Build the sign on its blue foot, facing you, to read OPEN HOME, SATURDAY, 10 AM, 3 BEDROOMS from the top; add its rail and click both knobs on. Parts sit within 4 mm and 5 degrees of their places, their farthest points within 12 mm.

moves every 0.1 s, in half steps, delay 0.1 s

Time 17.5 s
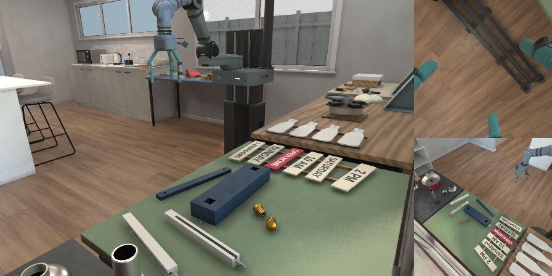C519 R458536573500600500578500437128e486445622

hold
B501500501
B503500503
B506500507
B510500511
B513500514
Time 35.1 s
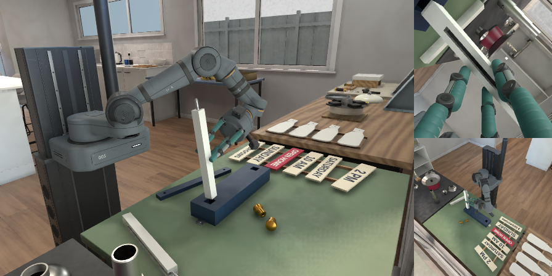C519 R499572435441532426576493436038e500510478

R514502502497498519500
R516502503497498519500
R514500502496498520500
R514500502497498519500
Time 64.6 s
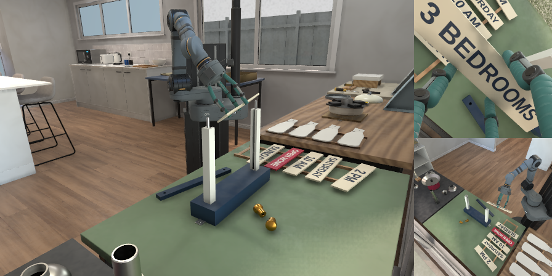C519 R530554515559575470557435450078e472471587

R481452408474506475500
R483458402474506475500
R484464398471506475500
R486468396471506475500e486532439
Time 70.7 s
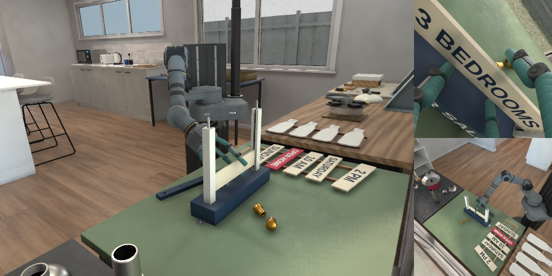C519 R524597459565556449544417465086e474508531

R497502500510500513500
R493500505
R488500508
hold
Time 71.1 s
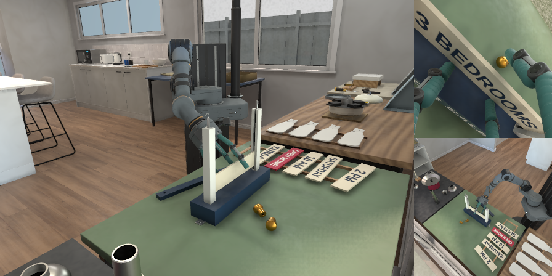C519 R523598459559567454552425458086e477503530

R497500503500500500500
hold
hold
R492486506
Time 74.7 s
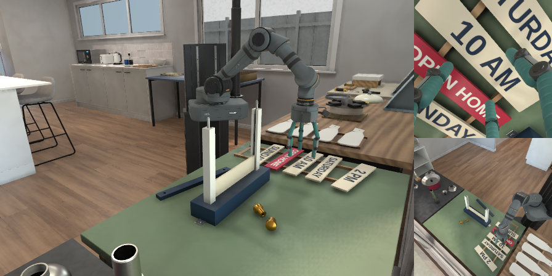C519 R598605517501600500572500431089e559494543

R503504500
hold
hold
R499510502500502500500
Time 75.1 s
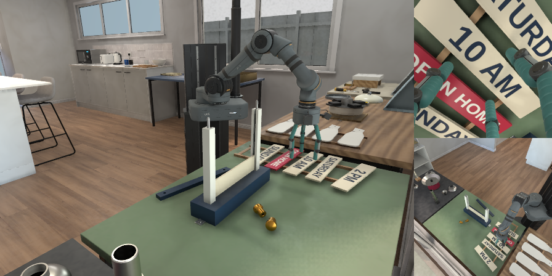C519 R599607517500600500572499431089e561496543

R497522503
R497528503
R497526500
R497522500
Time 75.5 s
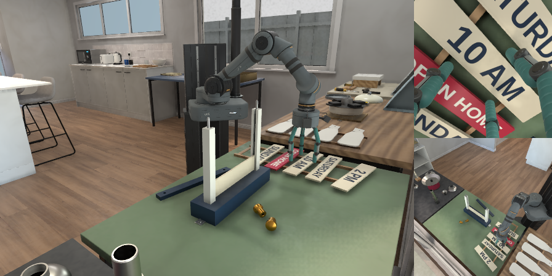C519 R598610517500600500572500430089e562497542

R500518500500500500460
R500512500500500500460
R501506498500500500460
R501502498500500500460
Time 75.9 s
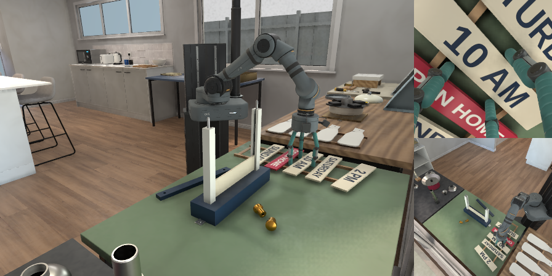C519 R598614517500600500572500430083e563500541

R501502498500500500490
R500502500500500500490
R500502500500500500490
hold
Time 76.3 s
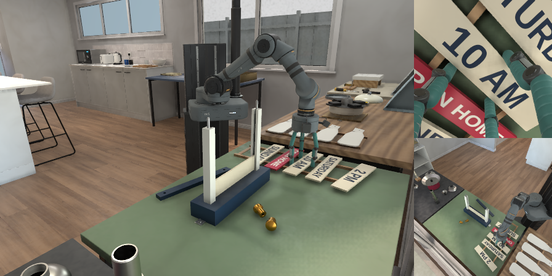C519 R598614517500600500572500430078e563500541

R500500500
R500492500
R500480500
R500468500
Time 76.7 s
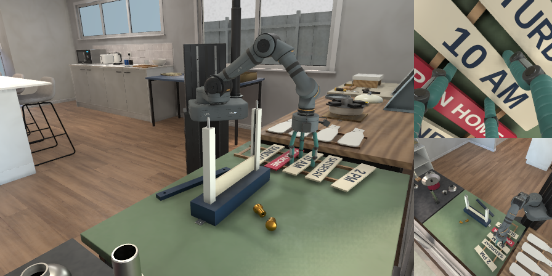C519 R598613517500600500572500430078e563499542

R500464500
R500470500
R500480500
R500490500
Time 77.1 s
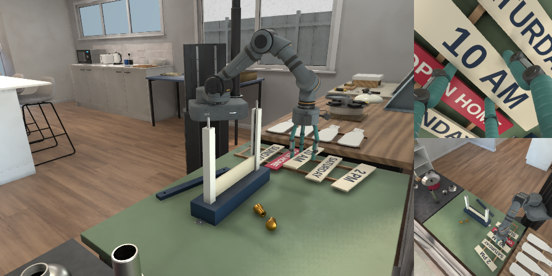C519 R598607517500600500572499430078e561496543

R500496500
hold
hold
R498484493498500499500
R494466482497498495500
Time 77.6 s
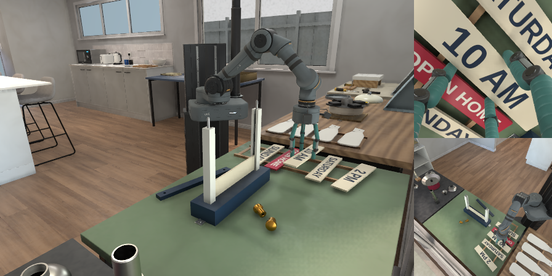C519 R598606517500600500572500430078e561495543

R487448463492498488500
R480436449487496481500
R476424438485496477500
R472420434485494474500
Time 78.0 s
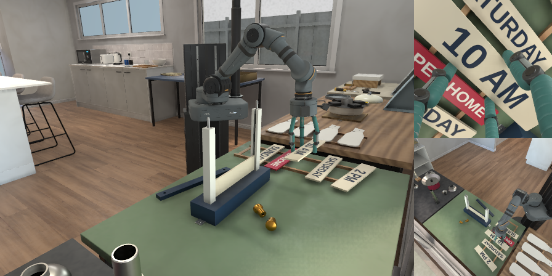C519 R596596510509599494572489432078e551489544

R469420432484494473500
R467418430481494473500
R463418432481496473500
R459418434481496473500
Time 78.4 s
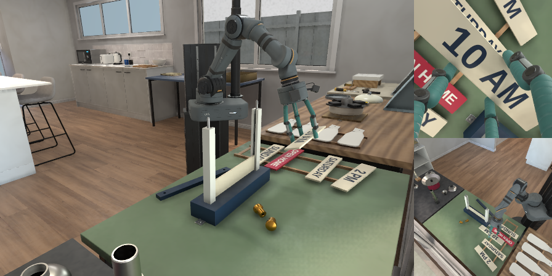C519 R589578495528594482571467438078e533481546

R454420437481496473500
R450418442481496473500
R444420448479498472500
R439422451479498472500
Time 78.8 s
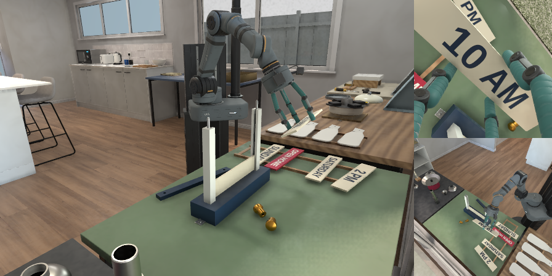C519 R579561482546583470564445446078e514477549

R431424455479498472500
R425426458478500473500
R419434463478500473500
R415442467478500473500
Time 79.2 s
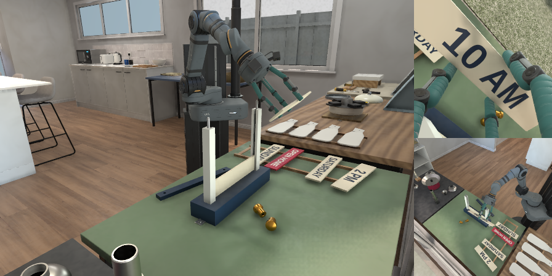C519 R565544472562567458551426457078e496476554

R406452468476502472500
R401464469476502472500
R397478470475502471500e429532503
R397492473475504474500
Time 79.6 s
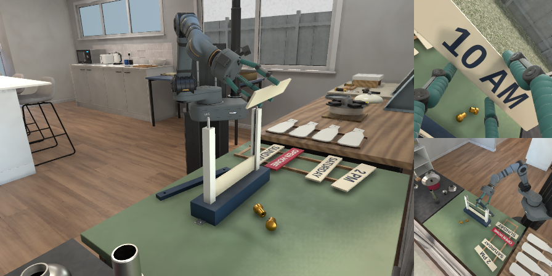C519 R545534466572545448535411471078e480478557

R404506477478506476500
R420518483481504482500
R448526487486502488500
R471524494492502494500
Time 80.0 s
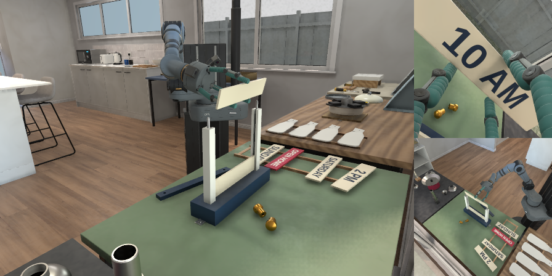C519 R525534461577523440517403485078e468486555

R490516499
hold
hold
hold
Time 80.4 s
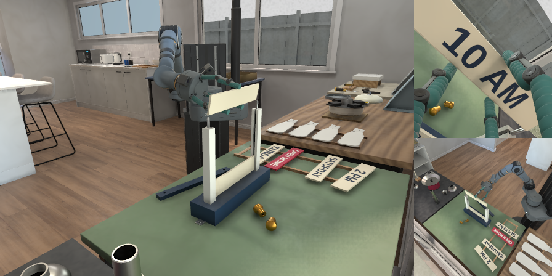C519 R521538460577518438514402489078e466489553

R501506498498500499500
R501516498
R500532500
R500544500
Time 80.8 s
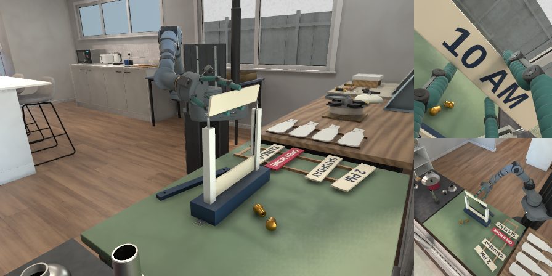C519 R521539460577518438514402489078e466490552

R500538500
R500522500
R505510497500500500500
R511510493498498499500
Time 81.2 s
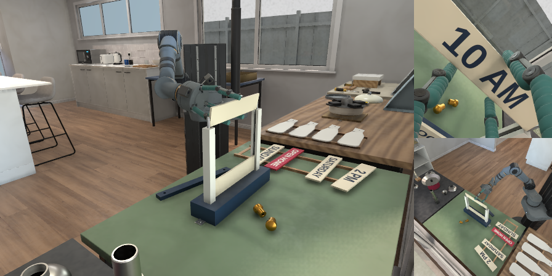C519 R521546460577517438513401490078e466494549

R507514495494498492500
R498514499489500483500
R496518505487500484500
R496524505490500487500
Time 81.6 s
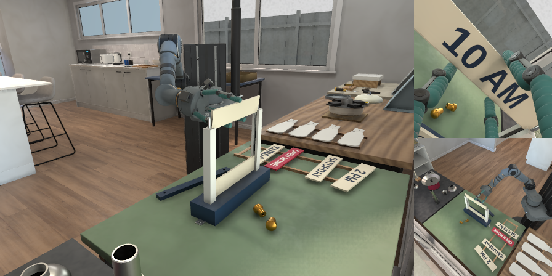C519 R522548459578509438507400494078e466499546

R497528503
R496534502497500497500
R497544500
R499558502
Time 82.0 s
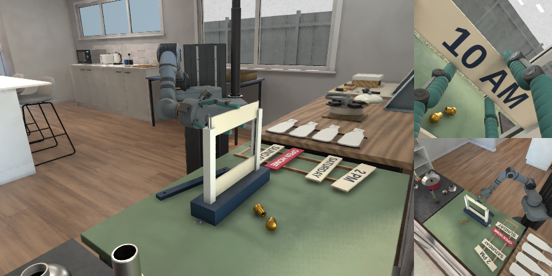C519 R522554459578501437501400500078e465507542

R499562502
R499564502500500500500
R499562502
R499562502
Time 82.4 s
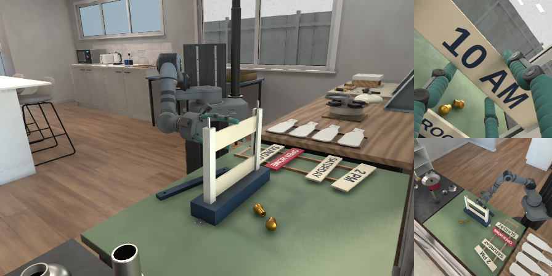C519 R522567460578500437501400500078e465517537

R499558502500500500500
R499552502e498552490
R499540502
R499526502500500500510
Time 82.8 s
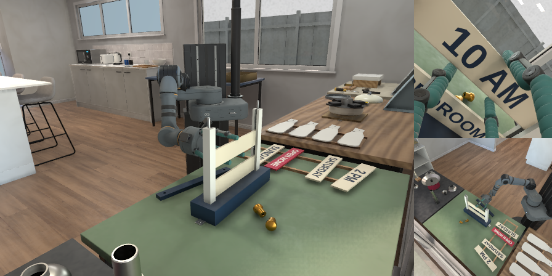C519 R521580460578500437500400500078e465528534

R500512500500500500509
hold
hold
hold
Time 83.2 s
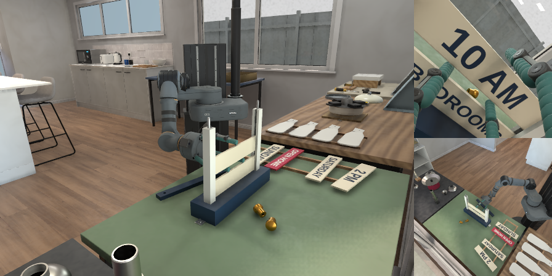C519 R521583460578500437500400501087e465532533

R500500500505500504500
R501500498508500509500
R501498498513500516500
R504498498518500523500
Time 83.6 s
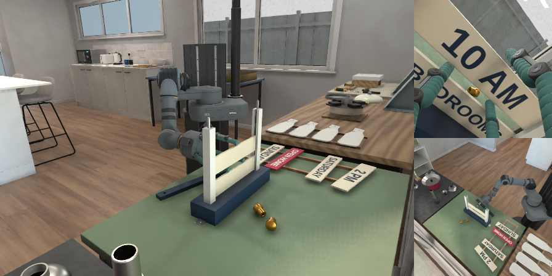C519 R522583459578504437503400498087e465529534

R503498497521500525500
R503500497522500529500
R504500498522500529500
R505498497522500529500
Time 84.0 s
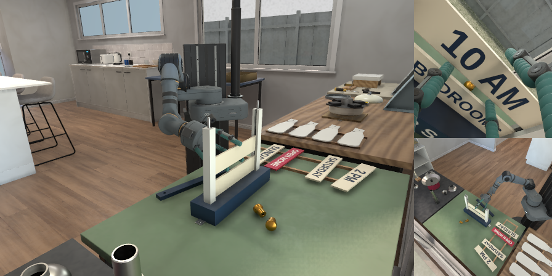C519 R522583459575527440521404483087e467514535

R503500497522500527500
R503502497519500524500
R500504497514500517500
R497506500508500512500
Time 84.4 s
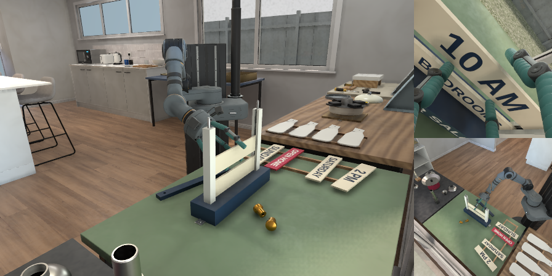C519 R523583459568550446539413469087e472501536

R495512503
R492516506
R494516508500500500500
R495514506
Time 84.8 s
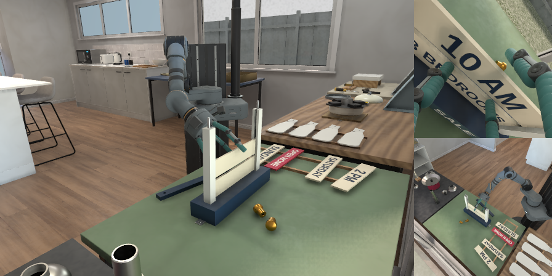C519 R522586459565556448544417465087e473500536

R496510505
hold
hold
hold
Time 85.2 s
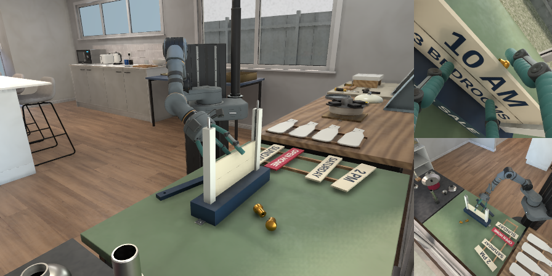C519 R521588460565556448544417465087e472501536

R489486507
R479472516
R467460524
R463454529
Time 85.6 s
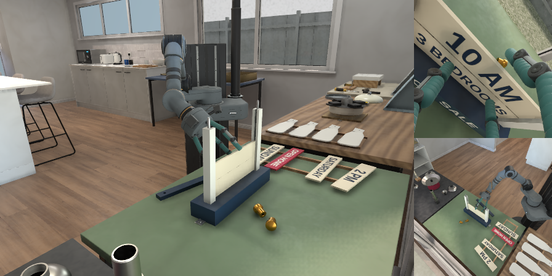C519 R518584462565556448544417465087e471499538

R466456528
R473462529
R485470537505498504500
R500476550509494508500
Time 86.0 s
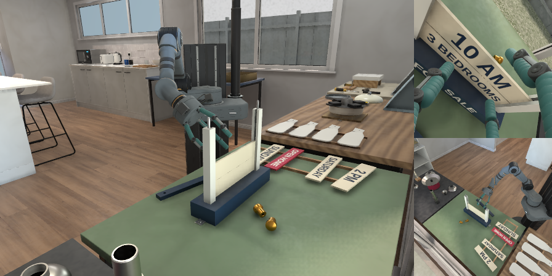C519 R511575469564556448544417465087e466491546

R520478569515490513500
R534478587523486517503
R548480595524486521500
R556484595525486523500
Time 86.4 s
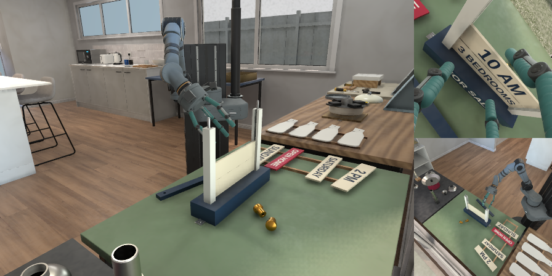C519 R516570485561568460555427459088e469482556

R569490589526486525500
R579496580528486526500
R590502560526490525500
R602510544523492525500
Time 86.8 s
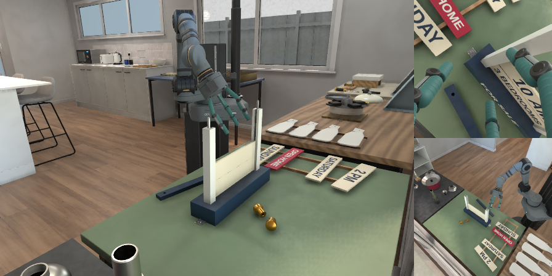C519 R531568503550584479570446453090e480474565

R607516528519494524500
R611522515516496521500
R608528505514500520500
R605534500510502519500
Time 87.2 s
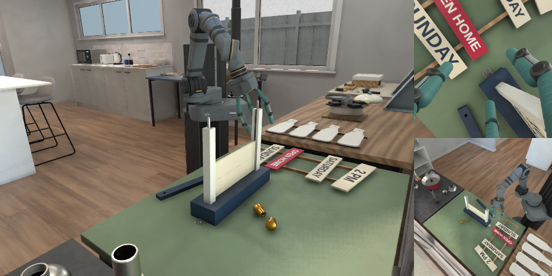C519 R553572508536593493579466449090e498474558

R603538495507504516500
R603540493507506516500e604536454
R601544491504506517500
R599548492503506515500
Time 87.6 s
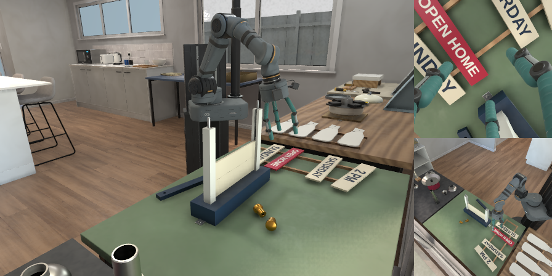C519 R575580506522598499581481444090e521480547

R597550493501508514500
R595554493501510514500
R593558495501510514500
R590560492498510514500
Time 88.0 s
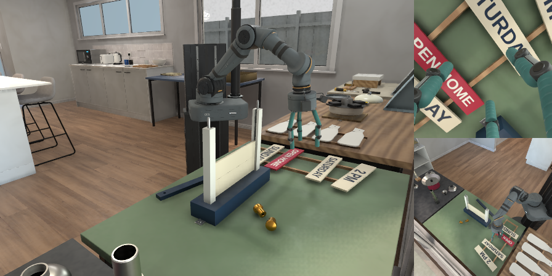C519 R596591505510599501579493439090e545491540

R580558495498510512500
R566554496498508509500
R544542495498504506500
R525530498497502503500
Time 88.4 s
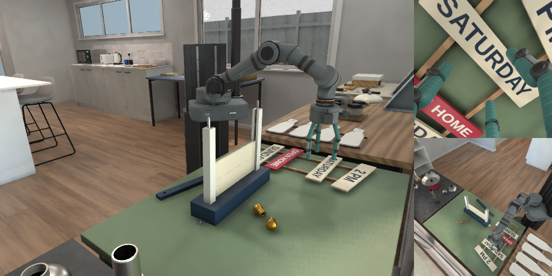C519 R612603504501600501575500434090e567506537

R510516498
hold
hold
hold
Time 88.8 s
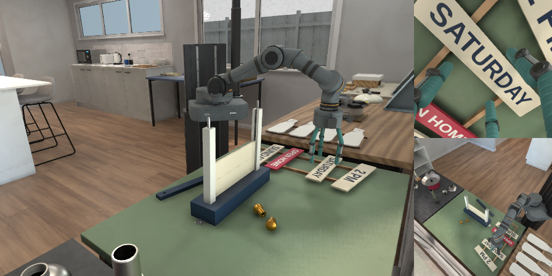C519 R614606504500600500575500434090e571511537

R502512501501502498500
R500522503
R500526503
R502524501
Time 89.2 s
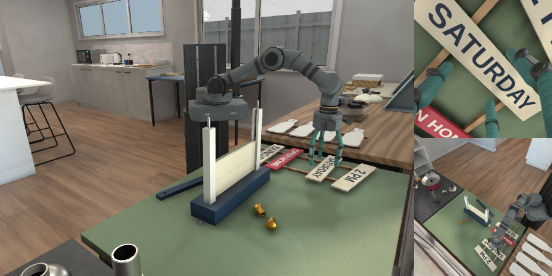C519 R614609504500600500575500433090e571512536

R500522500
R500520500500500500460
R500512500500500500460
R501506498500500500460
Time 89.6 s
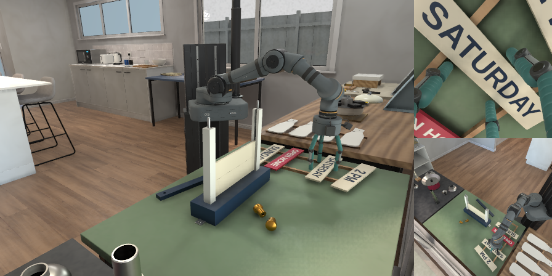C519 R614614504500600500574500433089e572514536

R501502498500500500460
R501500498500500500460
R501502498500500500490
R500502500500500500490
